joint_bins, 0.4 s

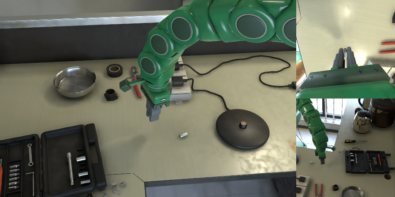R joints -32 19 -14 15 18 20 117, 543 563 71, 3 6 -100, 94 33 5, 12. Camera -129 637 759, 73 -6 -68, -8 -100 0

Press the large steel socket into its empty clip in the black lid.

121 140 122 107 106 142 188 24
